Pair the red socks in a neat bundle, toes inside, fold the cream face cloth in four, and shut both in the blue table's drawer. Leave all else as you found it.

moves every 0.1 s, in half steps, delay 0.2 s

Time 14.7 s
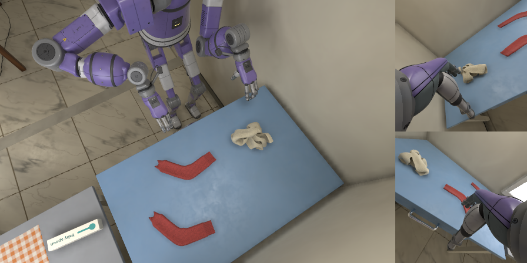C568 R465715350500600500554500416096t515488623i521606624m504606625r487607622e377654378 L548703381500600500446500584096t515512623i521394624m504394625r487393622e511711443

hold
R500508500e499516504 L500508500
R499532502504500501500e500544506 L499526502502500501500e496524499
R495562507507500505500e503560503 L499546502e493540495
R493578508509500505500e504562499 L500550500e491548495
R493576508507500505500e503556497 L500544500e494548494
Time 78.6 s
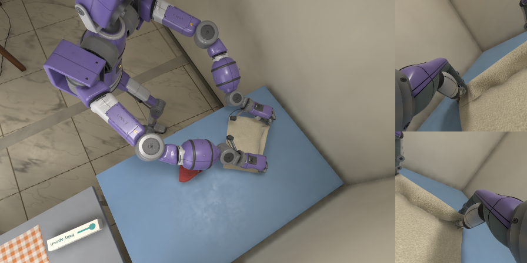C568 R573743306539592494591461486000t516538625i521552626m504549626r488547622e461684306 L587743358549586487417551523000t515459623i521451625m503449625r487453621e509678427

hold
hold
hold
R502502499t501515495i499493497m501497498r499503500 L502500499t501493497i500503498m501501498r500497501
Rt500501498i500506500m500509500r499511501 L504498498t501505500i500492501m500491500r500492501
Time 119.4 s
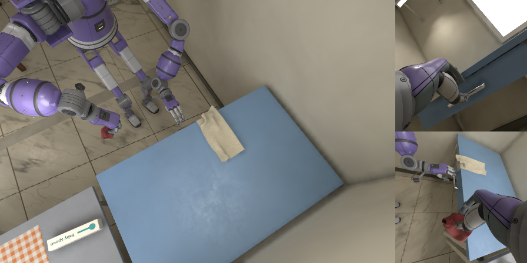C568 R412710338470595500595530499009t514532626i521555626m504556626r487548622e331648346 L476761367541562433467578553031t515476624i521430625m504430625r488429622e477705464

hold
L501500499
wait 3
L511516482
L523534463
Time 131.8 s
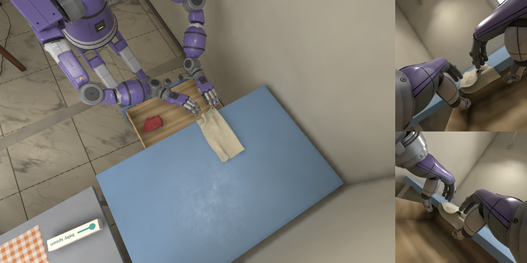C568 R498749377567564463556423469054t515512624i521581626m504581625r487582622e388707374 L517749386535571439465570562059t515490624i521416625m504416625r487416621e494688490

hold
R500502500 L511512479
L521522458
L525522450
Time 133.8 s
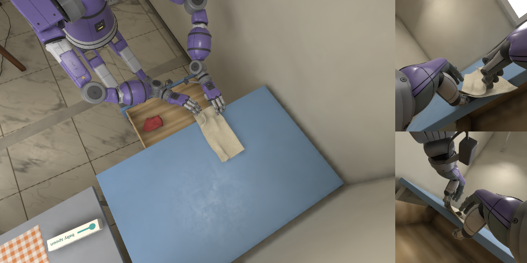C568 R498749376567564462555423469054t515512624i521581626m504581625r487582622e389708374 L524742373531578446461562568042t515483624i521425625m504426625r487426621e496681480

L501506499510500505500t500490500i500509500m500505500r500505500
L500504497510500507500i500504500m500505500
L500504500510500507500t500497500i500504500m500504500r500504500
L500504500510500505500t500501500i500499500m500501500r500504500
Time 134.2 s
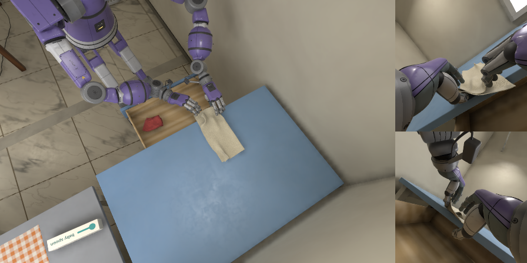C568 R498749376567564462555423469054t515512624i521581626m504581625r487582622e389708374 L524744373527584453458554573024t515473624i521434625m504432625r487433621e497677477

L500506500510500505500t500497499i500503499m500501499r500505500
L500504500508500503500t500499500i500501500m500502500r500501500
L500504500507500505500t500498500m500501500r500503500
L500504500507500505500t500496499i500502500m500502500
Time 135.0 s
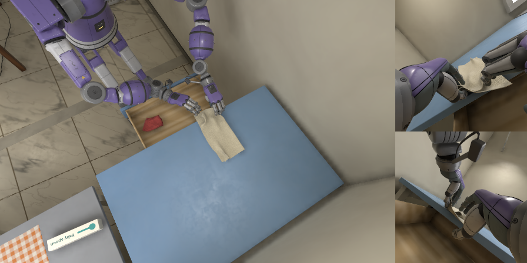C568 R498749376567564462555423469054t515512624i521581626m504581625r487582622e389708374 L523746374522590462455544578014t515468624i521438625m504439625r487442622e498673474

L500504503t500497500i500504500m500505500r500505500
Lt500496500i500504500m500505500r500505500
L500502503i500504500m500505500r500505500
L499502501t500496500i500504500m500505500r500505500
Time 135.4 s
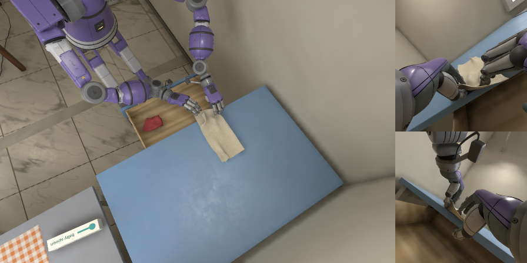C568 R498749376567564462555423469054t515512624i521581626m504581625r487582622e389708374 L523746374522590462455544578006t515465624i521443625m504444625r487448622e498673473

L497500503t500496500i500504500m500505500
L491480514499500499500t500495500i500505500m500506500
L485460525496500498500t499494500i500505500m500506499e513472534
L479448533494500497500t499493500i500506499e514466544
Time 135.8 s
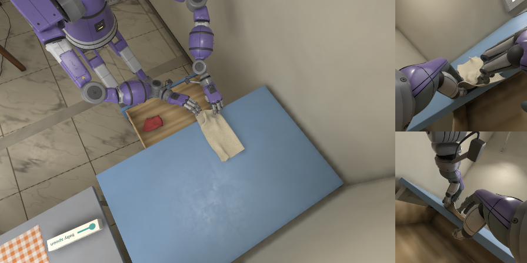C568 R498749376567564462555423469054t515512624i521581626m504581625r487582622e389708374 L523746374522590462455544578001t516463625i521446626m504448626r487453622e498673474

L480452532494500497500t500493498i499504499e510472543
L488466519t501488496i499507498m501505498
Lt501485495i499508497m501506497
hold
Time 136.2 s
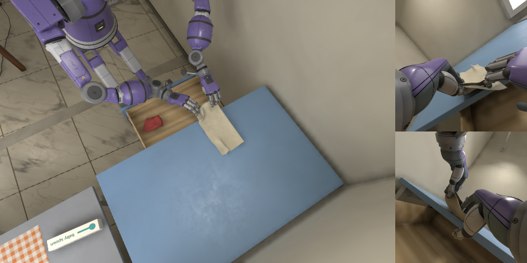C568 R498749376567564462555423469054t515512624i521581626m504581625r487582622e389707374 L519736381524588459456548576000t515463626i521448626m504451626r487453622e501666483

hold
L500500500i499508497
R497498503 L499496501
R486490521 L495478510
R476482539 L491458517
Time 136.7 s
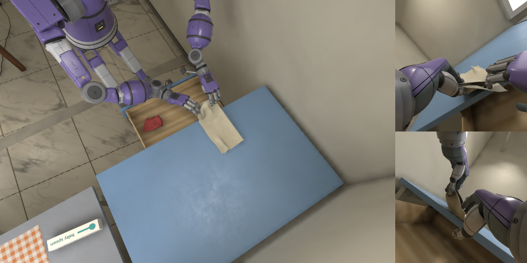C568 R498749376567564462555423469054t515512624i521581626m504581625r487582622e389708374 L519736381524588459456548576000t515462626i522448626m504451626r487453622e501666483

R470476550 L489448521
R470478547 L488450519
R482486530 L492468512e502474514
R494496511
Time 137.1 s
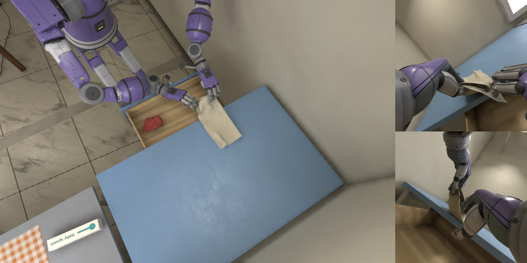C568 R494746383567564462555423469054t515512624i521581626m504581625r487582622e386709374 L517728384524588459456548576000t515462626i522448626m504451626r487453622e501662488

hold
hold
hold
R509502516e515498510
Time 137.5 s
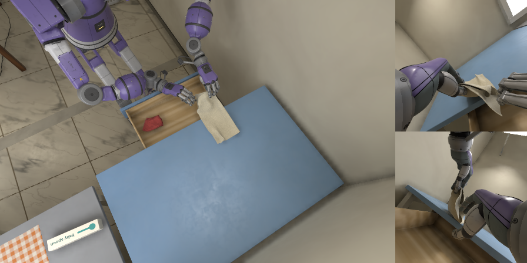C568 R491744387567564462555423469054t515512624i521581626m504581625r487582622e384710374 L516724385524588459456548576000t515462626i522448626m504451626r487453622e502658489

R519506529e526502522
R527506529e530504527
R529506525
R530502518
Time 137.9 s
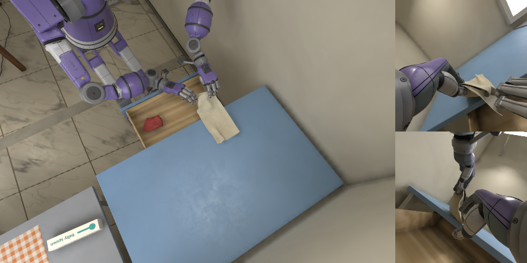C568 R494745391567564462555423469054t515512624i521581626m504581625r487582622e388710377 L516724385524588459456548576000t515462626i522448626m504451626r487453622e502658489

R529502517
R531502515
R528502515
R518502511
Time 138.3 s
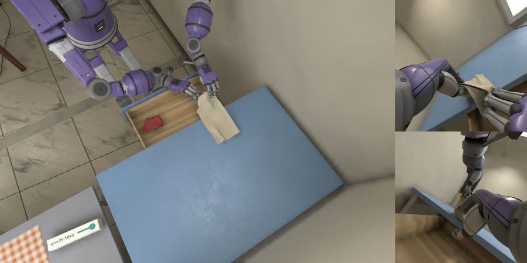C568 R499746394567564462555423469054t515512624i521581626m504581625r487582622e392711381 L516724385524588459456548576000t515462626i522448626m504451626r487453622e502658489

hold
hold
hold
R501482499
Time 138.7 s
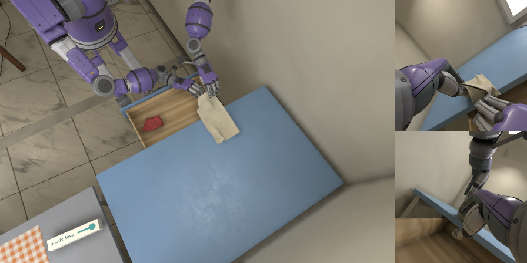C568 R503746396567564462555423469054t515512624i521581626m504581625r487582622e396711385 L516724385524588459456548576000t515462626i522448626m504451626r487453622e502658489

R503464497e503486483
R506466489
R508482482
R507494472
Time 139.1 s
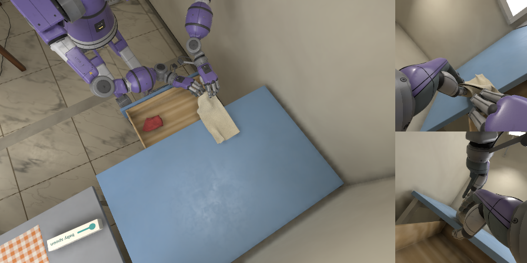C568 R504741396567564462555423469054t515512624i521581626m504581625r487582622e396709382 L516724385524588459456548576000t515462626i522448626m504451626r487453622e502658489

R501498469
R487498468
R474496472
R467494476
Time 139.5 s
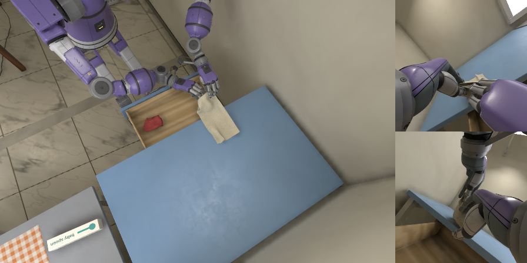C568 R504740390567564462555423469054t515512624i521581626m504581625r487582622e396708380 L516724385524588459456548576000t515462626i522448626m504451626r487453622e502658489

R465494480e471494469
R462494483
R465496486
R478498491
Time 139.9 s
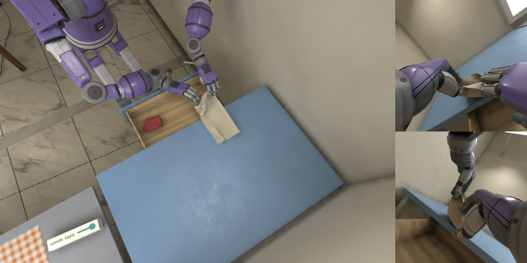C568 R496739385567564462555423469054t515512624i521581626m504581625r487582622e388707373 L516724385524588459456548576000t515462626i522448626m504451626r487453622e502658489

hold
hold
hold
hold
hold
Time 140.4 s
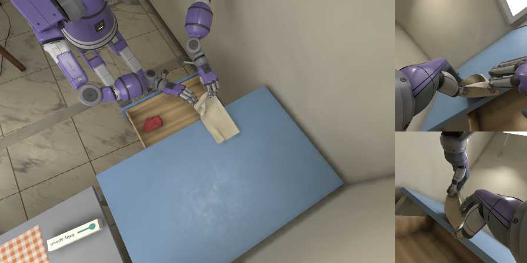C568 R494738384567564462555423469054t515512624i521581626m504581625r487582622e385707371 L516724385524588459456548576000t515462626i522448626m504451626r487453622e502658489

R486498508
R471496516
R464496520
R464496520e480504494
R464498520e482502492
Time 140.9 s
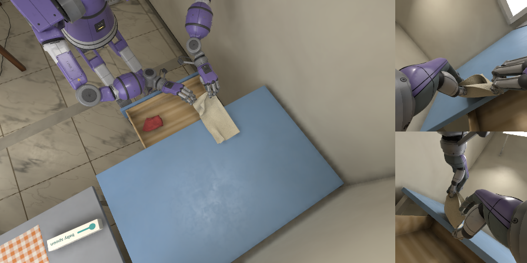C568 R490738386567564462555423469054t515512624i521581626m504581625r487582622e382708371 L516724385524588459456548576000t515462626i522448626m504451626r487453622e502658489

R467496520
R478498512
hold
hold
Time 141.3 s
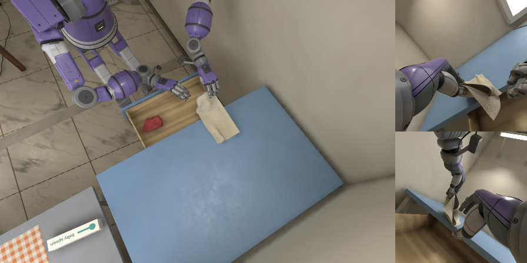C568 R483737390567564462555423469054t515512624i521581626m504581625r487582622e379709370 L516724385524588459456548576000t515462626i522448626m504451626r487453622e502658489

hold
hold
hold
hold
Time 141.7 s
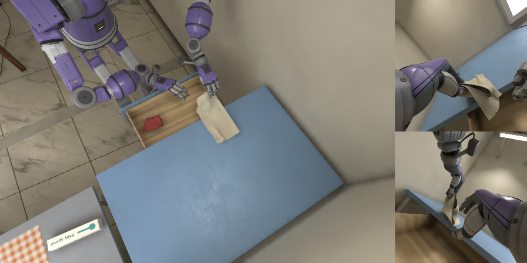C568 R482737390567564462555423469054t515512624i521581626m504581625r487582622e378709370 L516724385524588459456548576000t515462626i522448626m504451626r487453622e502658489

hold
hold
hold
hold
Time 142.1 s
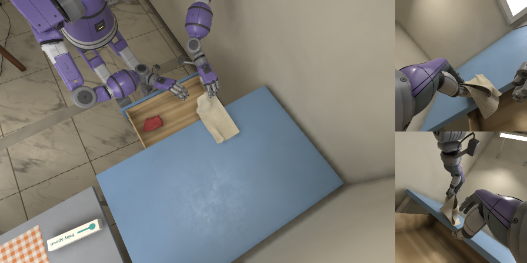C568 R482737390567564462555423469054t515512624i521581626m504581625r487582622e379709370 L516724385524588459456548576000t515462626i522448626m504451626r487453622e502658489

hold
hold
hold
hold
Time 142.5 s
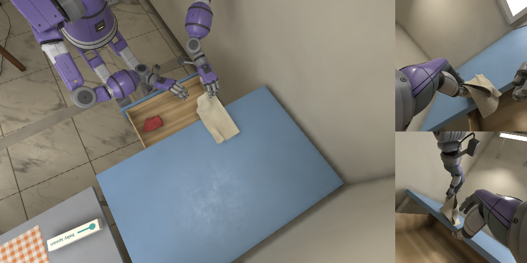C568 R482737390567564462555423469054t515512624i521581626m504581625r487582622e379709370 L516724385524588459456548576000t515462626i522448626m504451626r487453622e502658489

hold
hold
R524498511
R550496522
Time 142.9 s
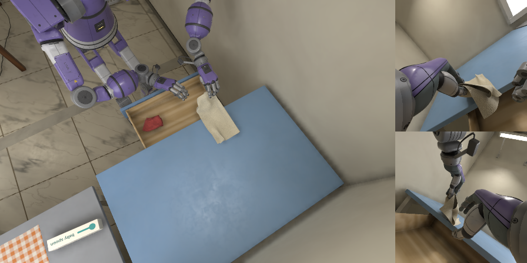C568 R482737390567564462555423469054t515512624i521581626m504581625r487582622e379709370 L516724385524588459456548576000t515462626i522448626m504451626r487453622e502658489

R561494528
R560494526e554496532
R552496518e549492526
R546500506
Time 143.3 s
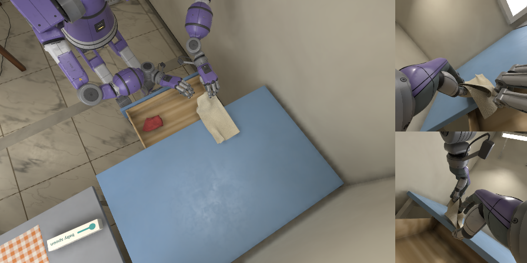C568 R492736395567564462555423469054t515512624i521581626m504581625r487582622e388709376 L516724385524588459456548576000t515462626i522448626m504451626r487453622e502658489

R536508494
R525512483
R515518478
R506522480
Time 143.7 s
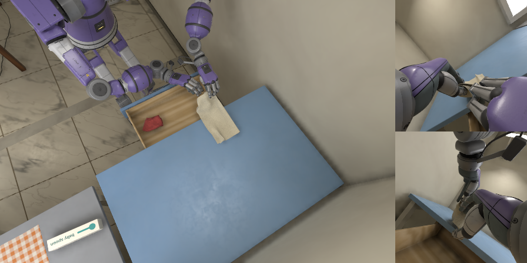C568 R500737395567564462555423469054t515512624i521581626m504581625r487582622e393708379 L516724385524588459456548576000t515462626i522448626m504451626r487453622e502658489

R498530486
R490534493
R483530497
R477522499e486504494
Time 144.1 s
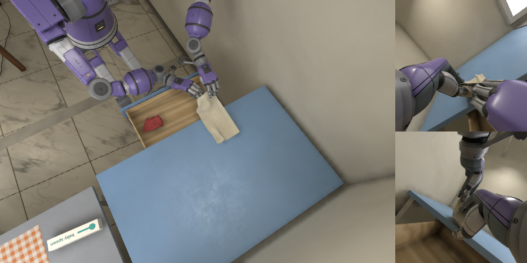C568 R502741392567564462555423469054t515512624i521581626m504581625r487582622e394709380 L516724385524588459456548576000t515462626i522448626m504451626r487453622e502658489

R470514500
R469510502
R466510502
R469508502
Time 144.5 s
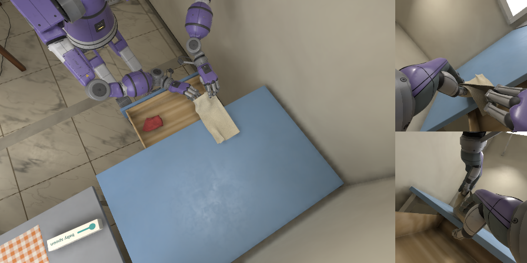C568 R498746391567564462555423469054t515512624i521581626m504581625r487582622e391710379 L516724385524588459456548576000t515462626i522448626m504451626r487453622e502658489

R482504501
R493502501
hold
hold
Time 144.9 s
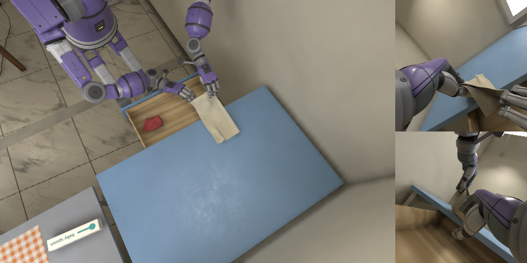C568 R492748391567564462555423469054t515512624i521581626m504581625r487582622e386712377 L516724385524588459456548576000t515462626i522448626m504451626r487453622e502658489

hold
hold
R486494521
R472488537504502496500t500498500i500502500m500502500r500502500
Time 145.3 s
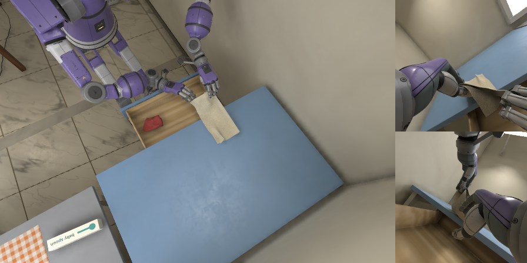C568 R492748392567564462555423469054t515512624i521581626m504581625r487582622e386712377 L516724385524588459456548576000t515462626i522448626m504451626r487453622e502658489

R462486532518506487500t500492500i500508500m500508500r500508500e479516506
R460482513531512477500t500487500i500513500m500513500r500513500e472516505
R461482496539516469500t500483500i500516500m500516500r500515499e463518504
R461482484545518464500t500483499i500514499m500517500r500514500e460520507
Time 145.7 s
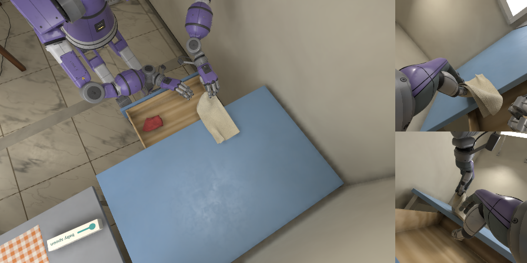C568 R487746397569563464552422464059t515510624i521584626m504584625r487585622e383714378 L516724385524588459456548576000t515462626i522448626m504451626r487453622e502658489

R468484480548518464500t500488498m500512500e464518509
R478484477547518465500i500506499r500506500e473516512
R491486476542516466500i500504499r500504500e484512515
R500490473541516468500m500501500e492510515 L500500500
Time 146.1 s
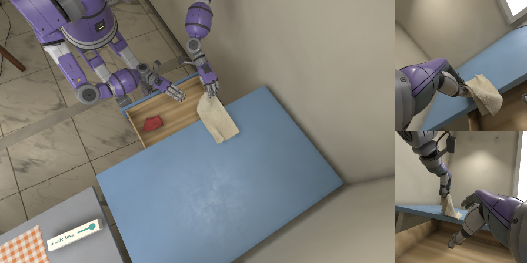C568 R479741395581553475524431431096t515489623i521602625m504605625r487603622e374719380 L516724385524588459456548576000t516462626i522448626m504451626r487453622e502658490

R508490471539516469500e499508514
R513490469539514469500e505508514
R514488468538514470500e508506514
R514490471535514473500e508506514
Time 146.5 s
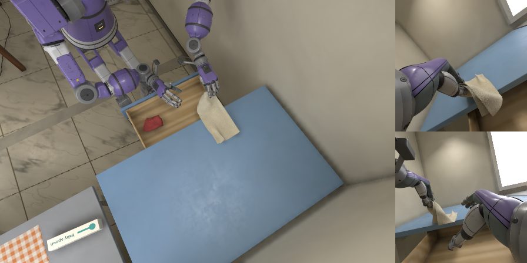C568 R479738389589540480502452412096t515488623i521606624m504606625r487607622e374720383 L516724385524588459456548576000t515462626i522448626m504451626r487453622e502658489

R508494482522510482500
hold
R500500500501500499500
hold
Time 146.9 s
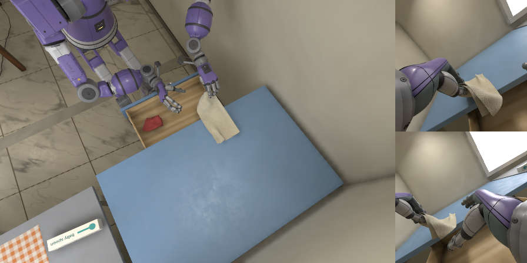C568 R482736384593530480488471405096t515488623i521606624m504606625r487607622e375721385 L516724385524588459456548576000t516462626i522448626m504451626r487453622e502658489

hold
hold
hold
hold
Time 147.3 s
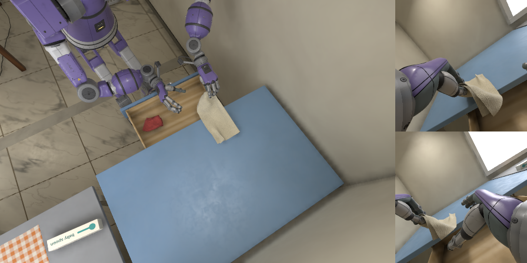C568 R482736384594529480488472405096t515488623i521606624m504606625r487607622e375721385 L516724385524588459456548576000t516462626i522448626m504451626r487453622e502658489

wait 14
L489496494
L475492488
L468490483
L469490485
L469492485
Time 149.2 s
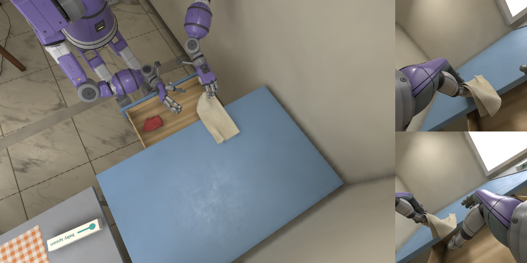C568 R482736384593529480488472405096t515488623i521606624m504606625r487607622e375721385 L514724384524588459456548576000t515462626i522448626m504451626r487453622e502658488

L469492485
L469492485e499492479
L471492486e499492482
L482494489e499496487
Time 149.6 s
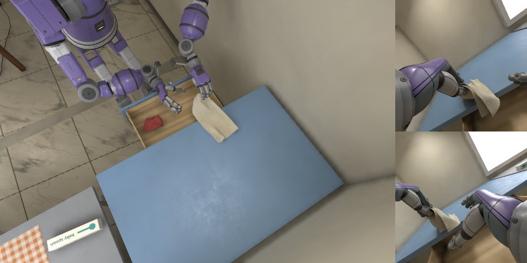C568 R482736384593529480488472405096t515488623i521606624m504606625r487607622e375721385 L507722380524588459456548576000t515462626i522448626m504451626r487453622e502657484

L493498495e500498497
hold
hold
hold
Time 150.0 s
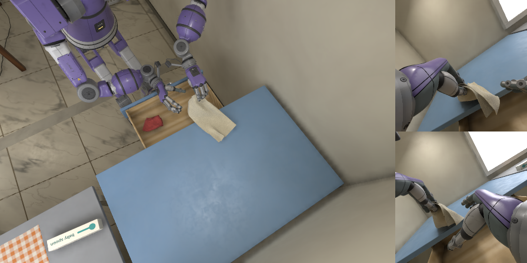C568 R482736384593529480488472405096t515488623i521606624m504606625r487607622e375721385 L503721379524588459456548576000t515462626i522448626m504451626r487453622e501657482

hold
hold
hold
hold
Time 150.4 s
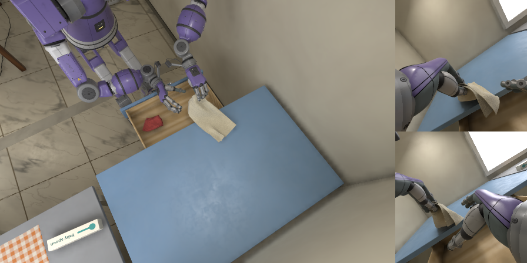C568 R482736384593529480488472405096t515488623i521606624m504606625r487607622e375721385 L504721379524588459456548576000t515462626i522448626m504451626r487453622e501657482

hold
hold
hold
hold
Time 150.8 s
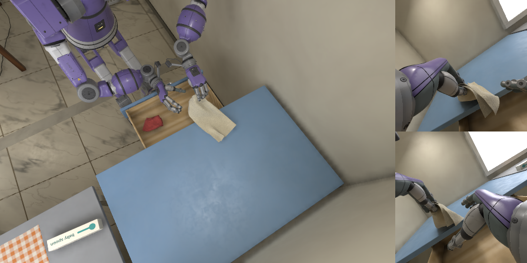C568 R482736384593529480488472405096t515488623i521606624m504606625r487607622e375721385 L504721379524588459456548576000t515462626i522448626m504451626r487453622e501657482

hold
hold
hold
hold
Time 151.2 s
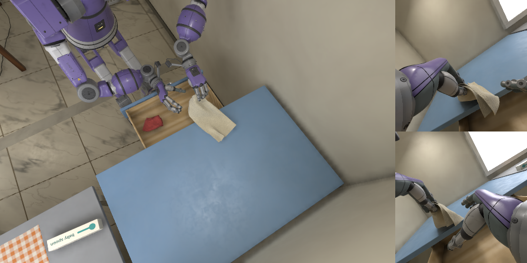C568 R482736384593529480488472405096t515488623i521606624m504606625r487607622e375721385 L504721379524588459456548576000t515462626i522448626m504451626r487453622e501657482

hold
hold
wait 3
R505494506494510505500t500506502i500495501m500498500r500498500
R511488509487518509500t500514502i500488501m500493500r500493500
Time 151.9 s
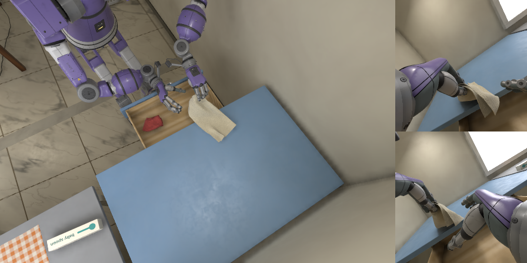C568 R482736384593529480488472405096t515488623i521606624m504606625r487607622e375721385 L504721379524588459456548576000t515462626i522448626m504451626r487453622e501657482

R515484513484522512500t500517501i500485501m500488500r500488500
R514484512483522511500t500513500i500487500m500488500r500489500
R512484513483522511500t500504500i500495500m500488500r500489500
R514486512484522512500t500502500m500499500r500491500
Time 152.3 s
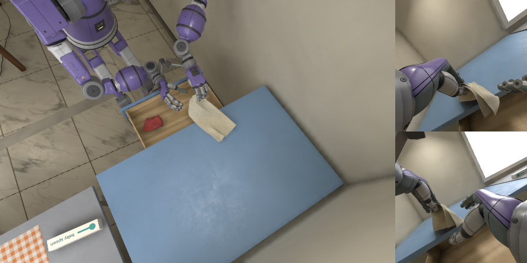C568 R483734385589532468481464409081t515500625i521594625m504599625r487600622e380722390 L504721379524588459456548576000t515462626i522448626m504451626r487453622e501657482

R515484513484522512500t500508500i500497500m500499500r500493500e551488535
R515486513484522509500t500503500i500497500m500498500r500499500e554480526
R514486512484522509500m500495500r500499500e556476525
R515486510484522512500m500495500e553476530
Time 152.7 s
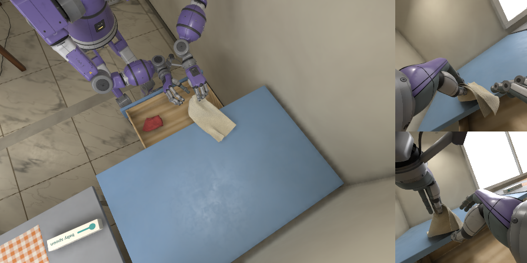C568 R486731387580534451470452418068t515507624i521588625m504592625r487587622e389721398 L504721379524588459456548576000t515462626i522448626m504451626r487453622e501657482

R515486510485522511500
R515488508487520509500m500498500
R517492498488516508500
R519494488490512507500
